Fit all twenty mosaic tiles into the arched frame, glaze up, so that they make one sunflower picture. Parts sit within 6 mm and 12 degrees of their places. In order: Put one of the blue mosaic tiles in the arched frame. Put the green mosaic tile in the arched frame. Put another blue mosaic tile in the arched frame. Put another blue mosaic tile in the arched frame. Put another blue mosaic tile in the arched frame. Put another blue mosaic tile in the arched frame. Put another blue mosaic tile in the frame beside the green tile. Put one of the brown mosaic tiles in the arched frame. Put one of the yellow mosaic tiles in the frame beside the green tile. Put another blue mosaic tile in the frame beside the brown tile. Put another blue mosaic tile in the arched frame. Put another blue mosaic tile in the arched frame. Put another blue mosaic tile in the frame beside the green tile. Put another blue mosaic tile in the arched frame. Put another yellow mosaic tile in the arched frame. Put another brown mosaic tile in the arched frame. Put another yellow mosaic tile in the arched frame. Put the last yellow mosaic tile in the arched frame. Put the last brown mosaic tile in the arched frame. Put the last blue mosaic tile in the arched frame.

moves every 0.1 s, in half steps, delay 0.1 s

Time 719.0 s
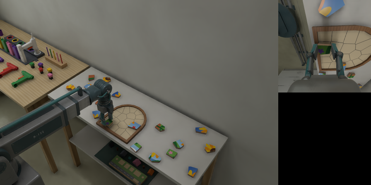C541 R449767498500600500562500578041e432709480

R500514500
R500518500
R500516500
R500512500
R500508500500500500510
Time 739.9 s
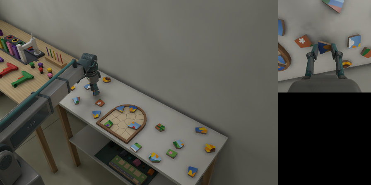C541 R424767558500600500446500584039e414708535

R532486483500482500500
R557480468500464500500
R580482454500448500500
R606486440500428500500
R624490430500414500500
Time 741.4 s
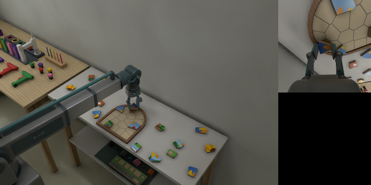C541 R486765522499600500411499454039e467706505

R526516484499482498500
R512508493
R503502498
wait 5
R498500501
hold
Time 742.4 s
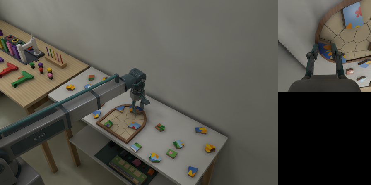C541 R491767519500600500417500445039e472709503

hold
R500502500502498499500
R499504498
R499510498
R500514500502500499500
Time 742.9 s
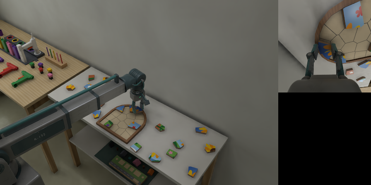C541 R490767519500600500417500444039e472709502

R500518500
R500518500
R500514500
R500508500500500500510
R500502500500500500505
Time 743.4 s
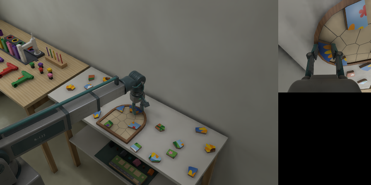C541 R490771519501600501417501444039e472712502

R500500500
hold
hold
hold
R500488500
R501478497500500500504
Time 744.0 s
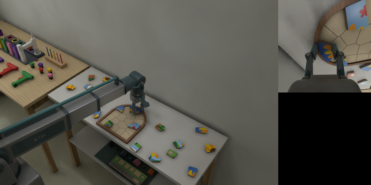C541 R490771519501600501417501444044e472712502

R509472488498498501500
R518474472498496501508
R536478448498492501500
R553480426500490500506
R570482399500486500500
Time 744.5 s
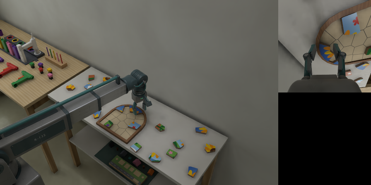C541 R494766514500600500419500442054e474708499

R581484383500482500504
R588490372500478500500
R591494368500474500500
R591498368500472500500
R592498370497470499500
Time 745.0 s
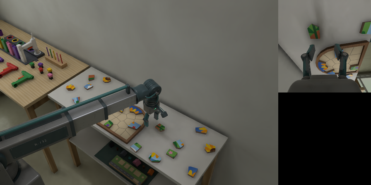C541 R510763490500600501428500431060e487706479

R593500369497470499500
R592500367499470498500
R592500367500470500500
R592500367500470500500
R592500367499470498500
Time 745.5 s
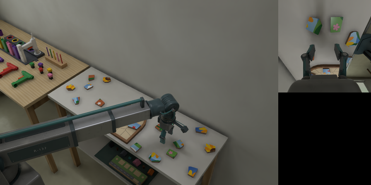C541 R528763462500600501444500417060e503705456

R592504367499472498500
R591506368499476498500
R590510371500478500500
R580514386500482500500
R567516403500486500500
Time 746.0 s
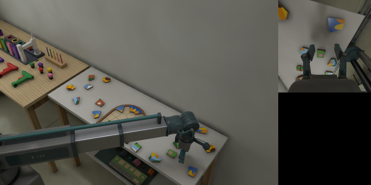C541 R546764435500600501460501408060e520706432

R549518430497490499500
R532518453497494499500
R517512474
hold
hold
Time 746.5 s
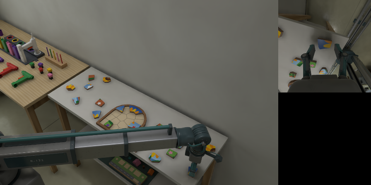C541 R555767423500600500465500406060e530709420

hold
R503514501
R503528501
R503536501
R500532500
R500522500
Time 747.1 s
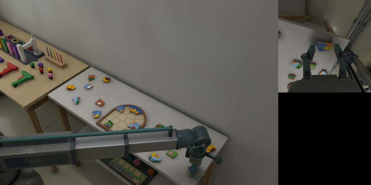C541 R555771423500600500465500406060e530712420

hold
hold
hold
R500500500500500500484
hold
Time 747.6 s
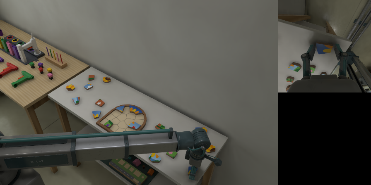C541 R555774423500600500465500406061e530715420

hold
hold
hold
hold
R500496500
R500488500
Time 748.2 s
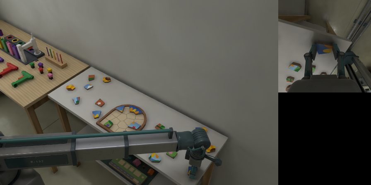C541 R555774423500600500465500406049e530715420

R500474500
R500460500
R500460500
R500472500
hold
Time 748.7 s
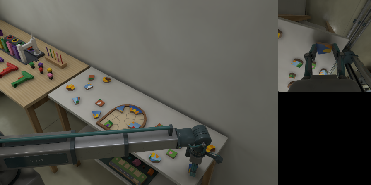C541 R555768423500600500465500406049e530710420

hold
hold
hold
R489494513500504500500
R478490530500508500500
R459486555500516500500
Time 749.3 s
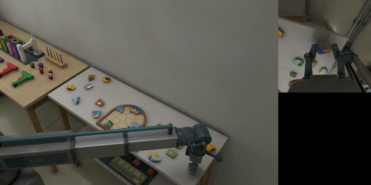C541 R554766424500600500464500407049e530709420

R442484577500524500500
R423486600500534500500
R411488619500542500500
R403492629500548500500
R400496633500552500500
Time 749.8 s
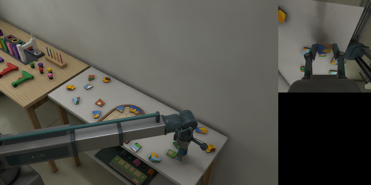C541 R541764442500600499446500416049e519706434

R399498634503554501500
R399500634503556501500
R399500634503556501500
R399500634500556500500
R399500634500556500500
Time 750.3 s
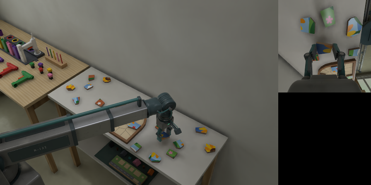C541 R521763470500600500418500442049e500706457

R399500634500556500500
R400504633501554502500
R402508632501548502500
R413512618501540502500
R425514599501532502500
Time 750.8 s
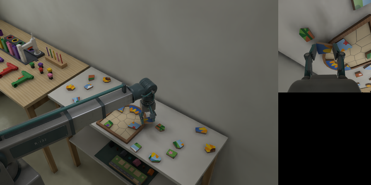C541 R502764497500600500403500476049e483706481

R446516573503524501500
R464516548503516501500
R481512526
R491506512500504500500
hold
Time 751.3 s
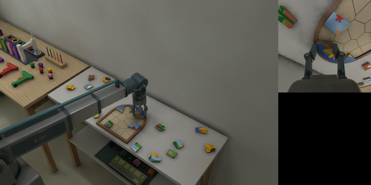C541 R492767510500600500401500489049e473709493

hold
hold
R501502497
R501506497
R501512497497500499500
R500516500
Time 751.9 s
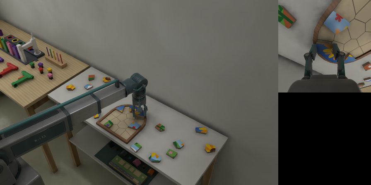C541 R492768510500600500401500490049e473709494

R501518502
R500518500500500500500
R500514500
R500508500500500500510
R500502500500500500505
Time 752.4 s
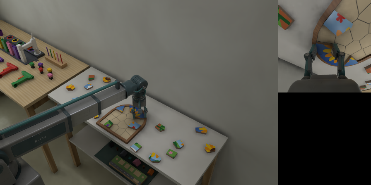C541 R492771510500600499400500490049e473712494

hold
hold
hold
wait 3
R500488500
R502476499500502500504
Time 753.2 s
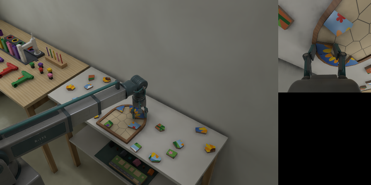C541 R492771510500600499400500490054e473712494

R512464493500512500500
R526462484500524500508
R550466470500546500500
R570474458500566500500
R594484443500588500500
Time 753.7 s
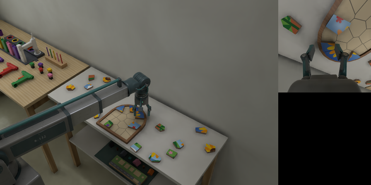C541 R497764507500600499400500506062e476707493

R608494435502602499500
R606504436502600499500
R591510442502586499500
R567522457500564500500
R543528471500544500500
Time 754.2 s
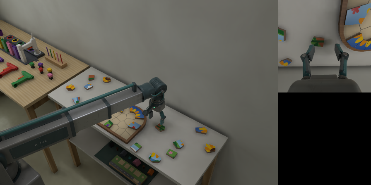C541 R517764494500600500424500565062e494706482

R524524485
hold
hold
hold
hold
R500514500
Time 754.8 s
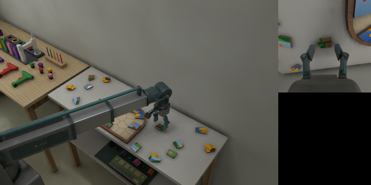C541 R521767492500600500434500575062e499709479

R500528500
R500536500
R500534500
R500522500
hold
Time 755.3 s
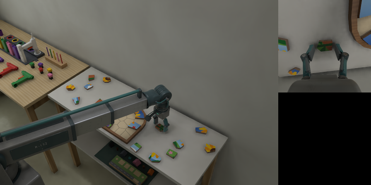C541 R521773492500600500434500575062e499713479

R500504500
R500502500500500500483
hold
hold
hold
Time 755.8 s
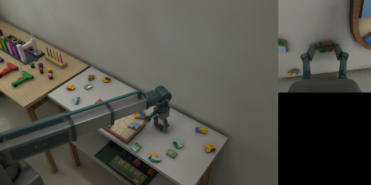C541 R521774492500600500434500575058e499715479

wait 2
R500498500
R500490500
R500480500
R500466500
R499458498
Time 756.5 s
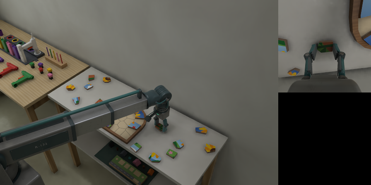C541 R521773492500600500434500575049e499714479

R499466498
hold
hold
hold
hold
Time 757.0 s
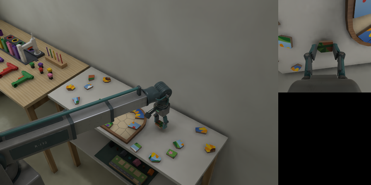C541 R521767491500600500434500575049e499709479

R486492499500488500500
R468484501500472500500
R436478499500448500500
R408478499500426500500
R380486498500404500500
R359492499500388500500
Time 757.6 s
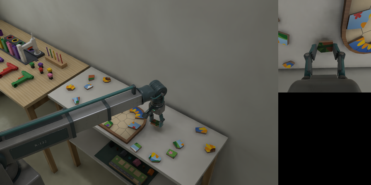C541 R513764492500600500418500557049e492706478

R347498499500380500500
R342500498500376500500
R342500498500374500500
R345502498500376500500
R361508498501388502500
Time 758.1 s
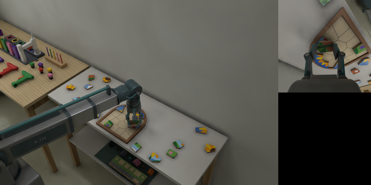C541 R483763492501600500402501479049e463705477

R384514498499406503500
R417520499499430503500
R443522499500452500500
R469516500500474500500
R486510499500488500500
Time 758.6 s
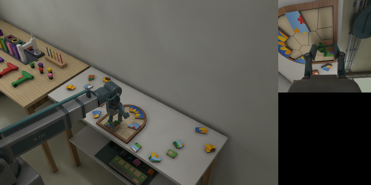C541 R460766492500600500433500425049e442708475

hold
hold
hold
R502502499
R502504499
R502510499
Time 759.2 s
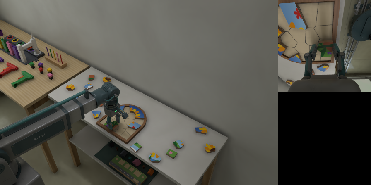C541 R458767492500600500437500422049e440709475

R500514500
R500518500
R500518500
hold
R500508500500500500510
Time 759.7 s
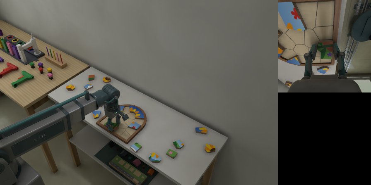C541 R459770492500600500437500422049e440711475

R500502500500500500505
hold
R500500500
hold
hold
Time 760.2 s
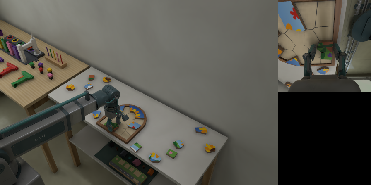C541 R459771492500600500437500422054e440712475

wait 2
R500488500
R498478501500502500503
R493468511500510500500
R486466527500522500504
R474468551500540500500
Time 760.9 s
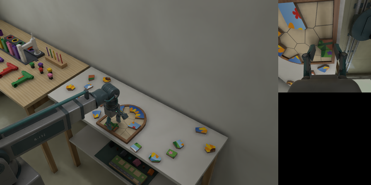C541 R458768493500600500435500424059e440710475

R465472573500558500500
R453482596500578500500
R444490616500594500500
R437496627500604500500
R434498631500608500500
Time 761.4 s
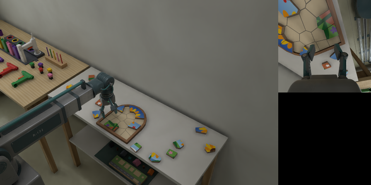C541 R450763510500600500408500462059e435705488

R434500631500608500500
R437502627503606501500
R445508613503594501500
R452516595503580501500
R466522567501558502500
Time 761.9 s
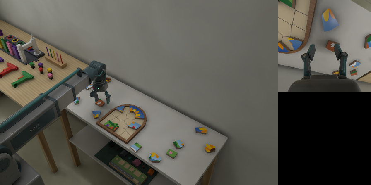C541 R438764535500600500405500532059e426705512

R476524545501540502500
R488518523
R495510510500510500500
hold
hold
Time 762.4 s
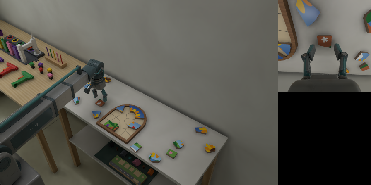C541 R434767543500600500415500553059e423709521

hold
R500514500
R500528500
R499536498
R499534498
R499522498
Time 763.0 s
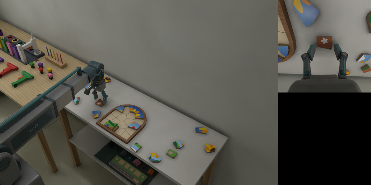C541 R434771543500600500415500553059e422712521

hold
hold
hold
R500500500500500500484
hold
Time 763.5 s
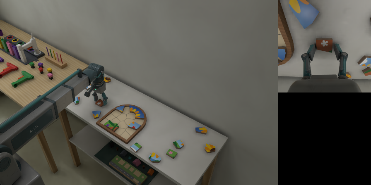C541 R434773543500600500415500553059e422714521

hold
hold
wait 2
R500496500
R500488500
R500474500
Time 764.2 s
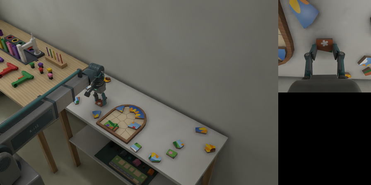C541 R434773543500600500415500553048e422714521

R500460500
R500460500
R500472500
hold
hold
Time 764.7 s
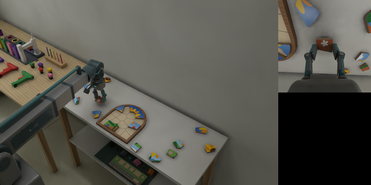C541 R434767543500600500415500553048e422709521

hold
R509492488
R518486472
R536480448
R550480425500502500500
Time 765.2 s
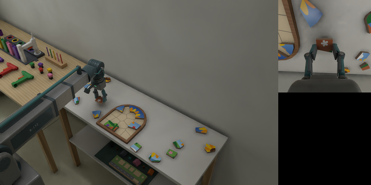C541 R436766541500600500415500553048e423708520

R568484400500504500500
R578490382500506500500
R586496371500506500500
R586498368500506500500
R588500367499506498500
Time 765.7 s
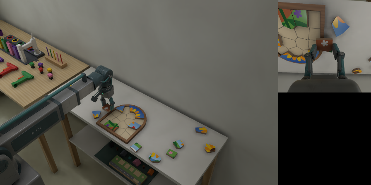C541 R450763519499600501417499556048e433705501

R588500367499506498500
R588502367499506498500
R587504370499506498500
R577510383
R565514402497504499500
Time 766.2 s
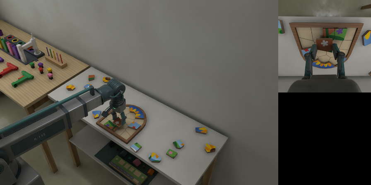C541 R467763492500600501419499559048e447705477

R546518430
R532520453
R518516475500502500500
hold
hold
